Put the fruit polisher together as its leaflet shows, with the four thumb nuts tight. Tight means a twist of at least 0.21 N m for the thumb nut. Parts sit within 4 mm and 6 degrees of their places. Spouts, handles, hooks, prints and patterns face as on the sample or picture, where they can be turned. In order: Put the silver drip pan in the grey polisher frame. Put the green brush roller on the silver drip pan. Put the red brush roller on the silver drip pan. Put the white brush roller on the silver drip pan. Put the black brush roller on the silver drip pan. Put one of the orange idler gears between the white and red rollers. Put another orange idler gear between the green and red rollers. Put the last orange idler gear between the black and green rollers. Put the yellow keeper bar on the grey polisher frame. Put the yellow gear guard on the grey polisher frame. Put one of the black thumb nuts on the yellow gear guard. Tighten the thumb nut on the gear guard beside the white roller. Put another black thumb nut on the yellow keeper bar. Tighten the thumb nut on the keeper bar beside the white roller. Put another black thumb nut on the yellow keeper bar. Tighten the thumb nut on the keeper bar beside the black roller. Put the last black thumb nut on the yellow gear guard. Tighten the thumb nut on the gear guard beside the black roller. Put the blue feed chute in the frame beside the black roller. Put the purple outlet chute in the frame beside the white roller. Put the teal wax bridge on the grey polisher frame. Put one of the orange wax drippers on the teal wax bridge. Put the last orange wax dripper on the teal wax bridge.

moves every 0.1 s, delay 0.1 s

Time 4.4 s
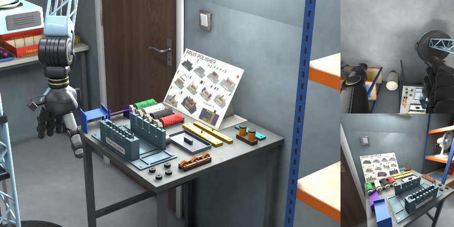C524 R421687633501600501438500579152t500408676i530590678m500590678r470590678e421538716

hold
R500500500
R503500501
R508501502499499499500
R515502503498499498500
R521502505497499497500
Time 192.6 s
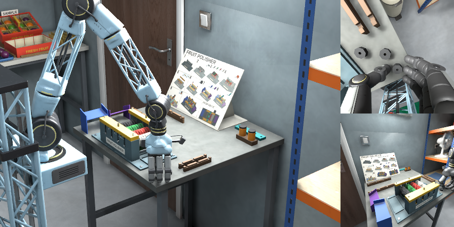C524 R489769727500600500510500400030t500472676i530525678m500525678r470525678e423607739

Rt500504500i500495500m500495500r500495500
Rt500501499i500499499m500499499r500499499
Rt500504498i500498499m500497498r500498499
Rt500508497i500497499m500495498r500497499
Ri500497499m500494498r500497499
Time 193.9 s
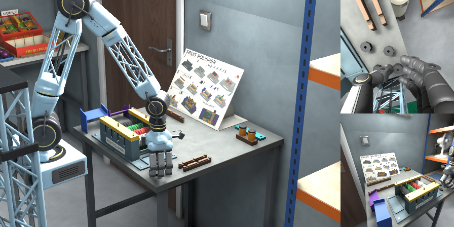C524 R489765727500600500527500404021t500479675i530515676m500523679r470515676e418605738

R497478504500465501500
R496480506500468501500
R496485506500473500500
R495489506501477500500
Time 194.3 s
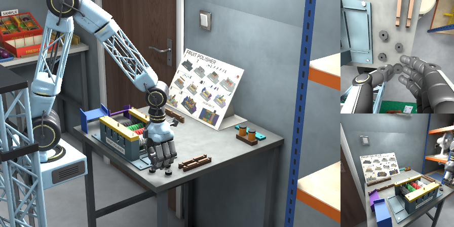C524 R488756728500600500569500427021t500479675i530515676m500523679r470515676e410602735

R494490508500474500500
R494490509500469501500
R492488511500465501500
R491488513501463500500
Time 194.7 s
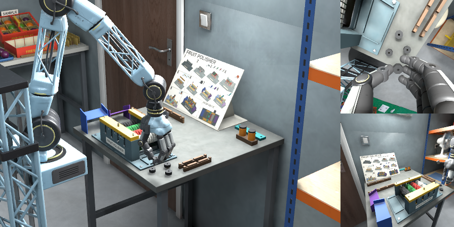C524 R486752731500600500591500459021t500479675i530515676m500523679r470515676e404601733

R490487515501461500500
R489487516501460500500
R489487517500460501500
R488487516500461501500
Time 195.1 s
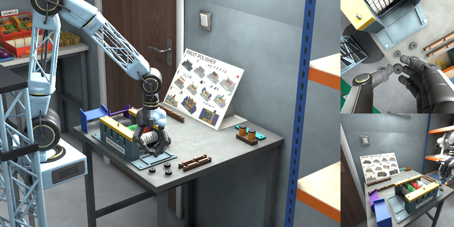C524 R482746737500600500599500511021t500479675i530515676m500523679r470515676e396600732

R488487516500461500500
R488487516501461500500
R488487517501461500500
R488487517501461501500
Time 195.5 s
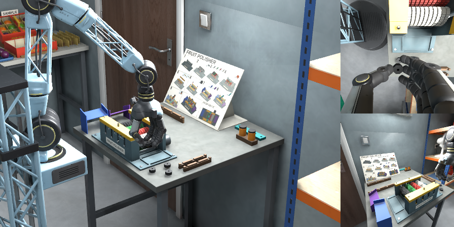C524 R477741743500600500578500562021t500479675i530515676m500523679r470515676e388599731

R488487517500461501500
R488487517500460500500
R489487517501460500500
R488487516501461501500
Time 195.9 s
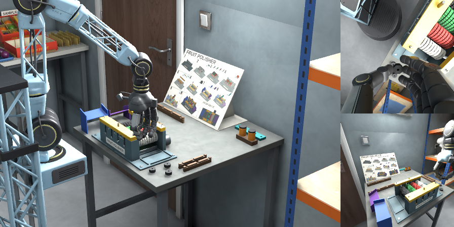C524 R472736750500600500533500594021t500479675i530515676m500523679r470515676e381599730

R489488516501461501500
R489489516500461500500
R490491515500461500500
R491493513501461500500
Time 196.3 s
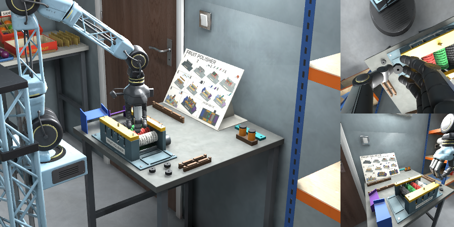C524 R467731757500600500478500598021t500479675i530515676m500523679r470515676e375599728

R492495512501461500500
R492497510501461500500
R493499509500464500500
R494501509500467501500
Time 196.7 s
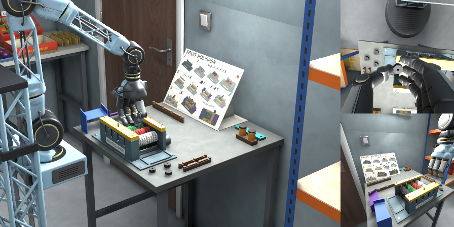C524 R463729762500600500430500572021t500479675i530515676m500523679r470515676e372599725

R494504509500467501500
R495508508501466500500
R496510505501468500500
R497510503501473500500
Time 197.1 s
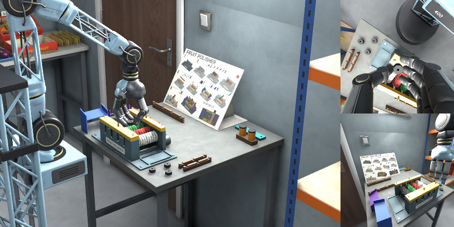C524 R461730765499600500405499531021t500479675i530515676m500523679r470515676e373599725

R498509502500480500500
R499507501500487500500m500489496
R500504500500492500500
R500503500500496500500
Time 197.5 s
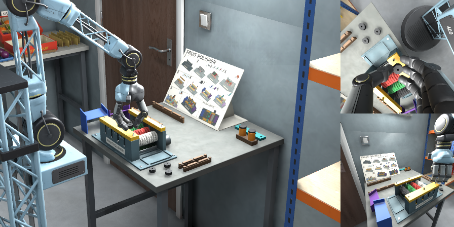C524 R460734766499600500400499501021t500479675i530515676m500523679r470515676e375599725

R500501500500498499500
hold
hold
hold
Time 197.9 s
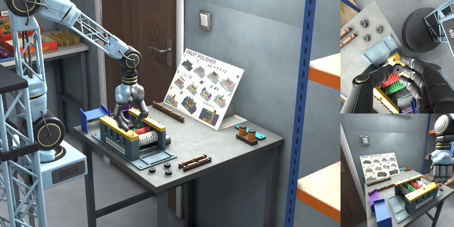C524 R460734766500600500400500497021t500479675i530515676m500523678r470515676e375599725

hold
hold
R501501498
R503502497
R504502496
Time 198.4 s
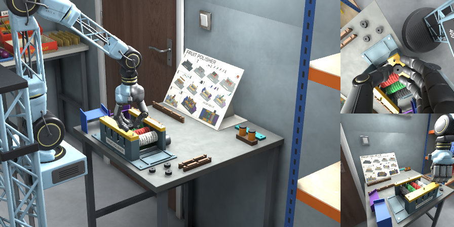C524 R460735766500600500400500497021t500479675i530515676m500523678r470515676e375599725

R504502496
R503502496
R504503496
R504503496
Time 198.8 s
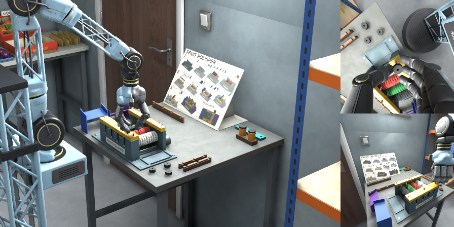C524 R462736764500600500400500497021t500479675i530515676m500523678r470515676e376599726

R503503497
R501504498
R500505499
R500506500
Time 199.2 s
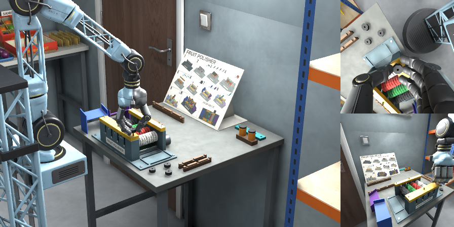C524 R463737763500600500400500497021t500479675i530515676m500523678r470515676e378599727

R500506500
R500506500
R500506500
R500505500
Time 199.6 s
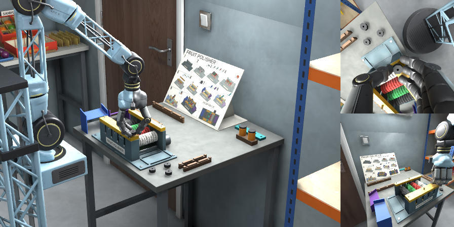C524 R463740763500600500400500497021t500478675i530515676m500522678r470515676e380599728

R500499500
hold
hold
hold
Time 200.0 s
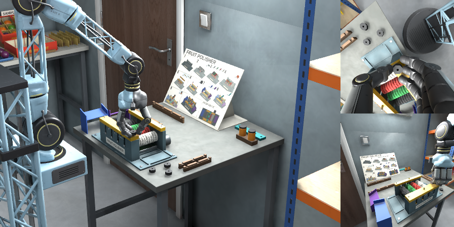C524 R463740763500600500400500497021t500478675i530515676m500522678r470515676e380599728

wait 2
R500500500500507500500i500499500m500489497r500499500
R500500500500515500500t500508498
R500500500500525500500
R500500500500532500500i500499500r500499500
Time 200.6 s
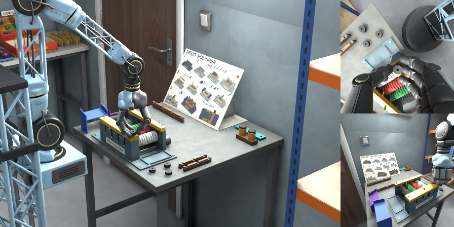C524 R463740763500600500400500506021t500478675i530514676m500522678r470514676e380599728

R500500500500539500500
R500500500500543500500
R500500500500544500500
R500501500500545500500
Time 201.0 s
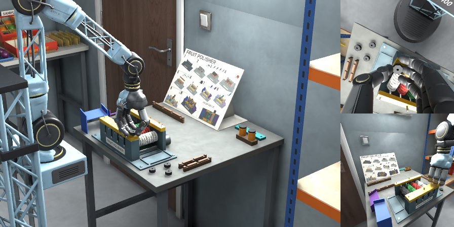C524 R463740763500600500416500555021t500478676i530514676m500522678r470514676e380599728

R500501500499545500500
R500500500499545500500
R500500500500545500500
R500500500500545500500
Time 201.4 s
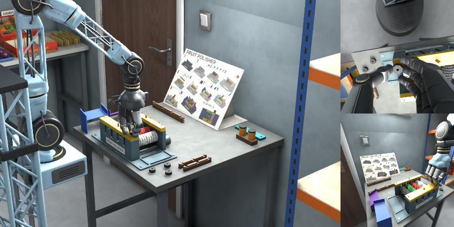C524 R463740763500600500465500594021t500478676i530513676m500522678r470513676e379599729

R500500501500544500500t500509497i500499500m500488497r500499500
R501500501500544500500
R500500500500545500500
R501501501500545500500
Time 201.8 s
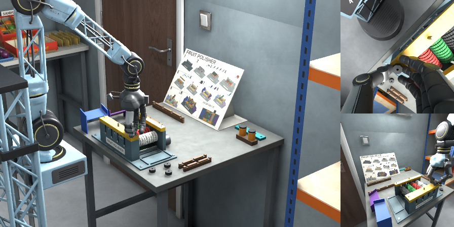C524 R463740763500600500527500596021t500478676i530513676m500522678r470513676e379599729

R501500501500545500500
R501500500500545500500
R501500500500545500500
R501500501500545500500
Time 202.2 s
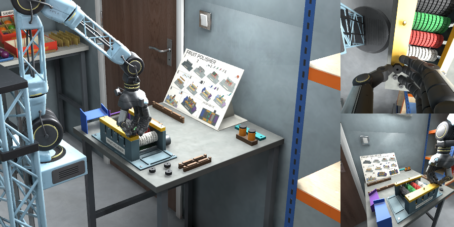C524 R463740763500600500579500562021t500477676i530513676m500521678r470513676e379599730

R501500501500545500500
R501500501500545500500
R501500500500545500500
R501500500500544500500
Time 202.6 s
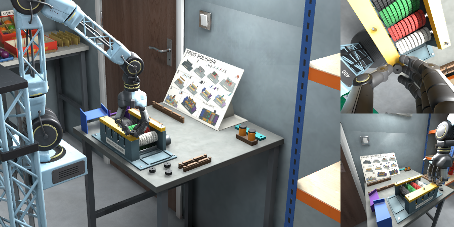C524 R463740763500600500600500503021t500477676i530513676m500521678r470513676e379599730

R501500500499544500500
R501500500499545501500
R501500500500545500500
R501500500500545500500
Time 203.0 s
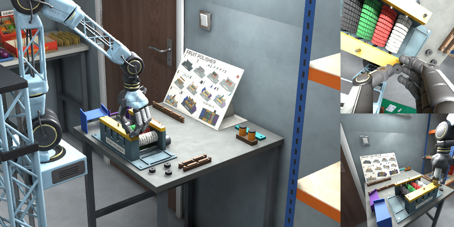C524 R463740763500600500583500444021t500477676i530513676m500521678r470513676e379599731

R501500500500545500500
R501501500500545500500
R501500500500545500500
R501500500500545500500
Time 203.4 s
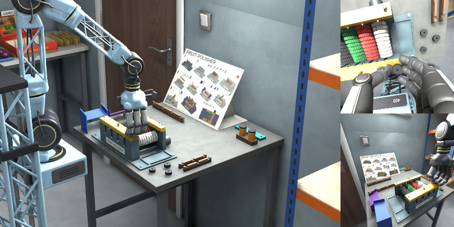C524 R463740763500600500533500406021t500477676i530513676m500522678r470513676e379599731

R501500500500544500500
R501500500499543500500
R501500500499541500500
R501500500500540500500
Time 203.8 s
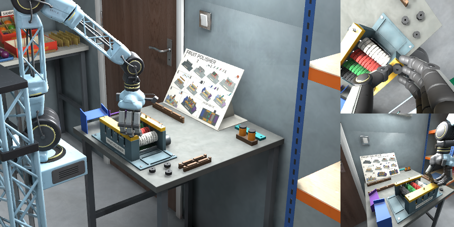C524 R463740763500600500472500404021t500478676i530513676m500522678r470513676e378599732

R500500500500539500500
R501500499500539500500
R501500500500533500500
R500500500500519500500
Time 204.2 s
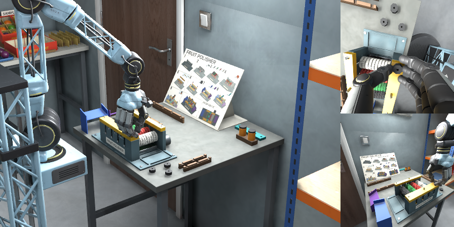C524 R463740763499600500425500433021t500478676i530513676m500522679r470513676e379599732

hold
R500500500500501500500
hold
hold
R500500499500499500500i500499500m500489496r500499500
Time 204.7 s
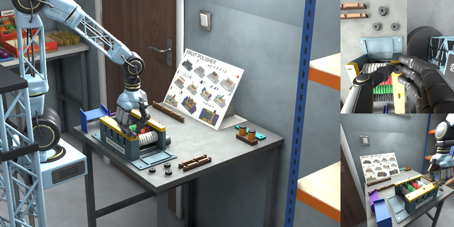C524 R463740763499600500415499447021t500478676i530513676m500522679r470513676e379599732

R499499499500497500500t500504499m500495499
R499499499500490500500t500499500i500501500m500501500r500501500
R499499499500483500500
R500499499500471500500i500502500m500501500r500502500
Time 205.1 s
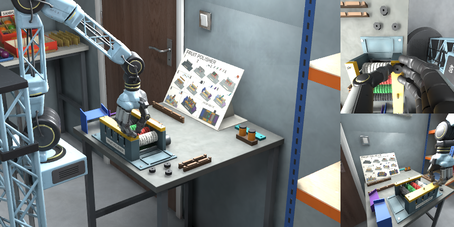C524 R463740763499600500418499442022t500477676i530512676m500523679r470512676e378599732

R500499499501461500500t500500499i500502500m500501500r500502500
R500499500501456500500t500499499i500503500m500503500r500503500
R500499500501456500500t500495500i500508501m500506500r500508501
R500500500500455500500t500494499i500510501m500504499r500510501
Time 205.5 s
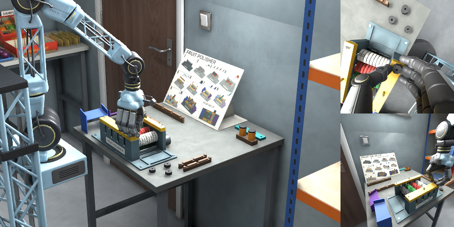C524 R463739763499600500455500411027t500474676i530515676m500524679r470515676e378599732

R500500500500455499500i500509501m500501499r500509501
R500500500500455499500t500499500i500506501r500506501
R500499500501455500500
R501500500501455501500
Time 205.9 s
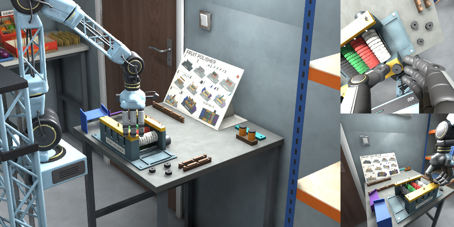C524 R463739763500600500517500401035t500469675i530525677m500528678r470525677e378599731

R501500500500456500500t500501500i500501500r500501500
R500500500500456500500
R500500500500455500500
R501500500501455500500
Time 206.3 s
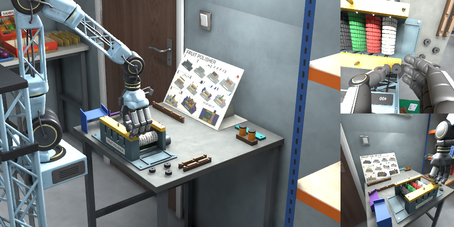C524 R463739763500600500572500430034t500470676i530526678m500527678r470526678e379599731

R500500500501456500500
R499500501500456500500
R500500501500455500500
R501500501500455500500
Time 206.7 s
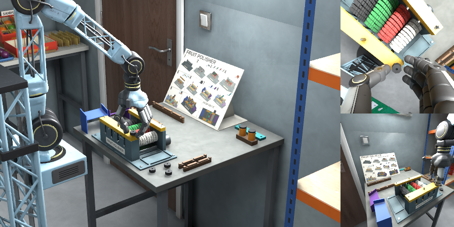C524 R463739763500600500599500486034t500470676i530526678m500527678r470526678e379599730

R500500500501455500500
R500500500501456500500
R500500500500456500500
R499500500500455500500
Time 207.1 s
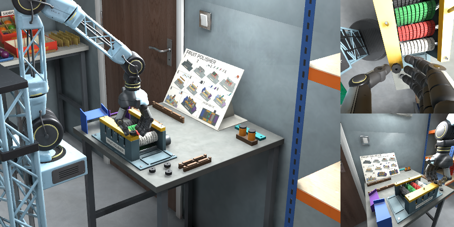C524 R463739763500600500588500547034t500470676i530526678m500527678r470526678e379599730

R499500500500455500500
R500500500501455500500
R500500500500456500500
R500500500500456500500
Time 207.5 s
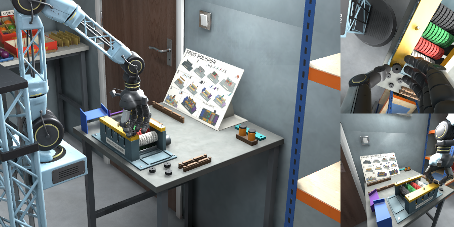C524 R463739763500600500543500590034t500470676i530526678m500527678r470526678e379599729

R499500500500455500500
R500500500501455500500
R500500500500455500500
R500499500500455500500
